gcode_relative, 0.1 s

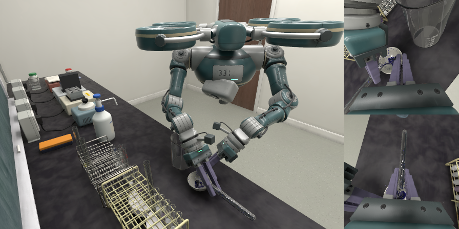R 516 -68 37, 46 46 -76, 71 -71 1, 16. L 432 -110 31, 21 -71 -68, -96 0 -29, 4. Camera 958 -132 530, -88 -12 -46, -11 99 -4

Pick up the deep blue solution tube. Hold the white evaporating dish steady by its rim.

T1 G91 G1 X0.0 Y0.0 Z0.0 A0.0 B0.0 C0.0 S12.2
T2 G91 G1 X0.0 Y0.0 Z0.0 A0.0 B0.0 C0.0 S0.0
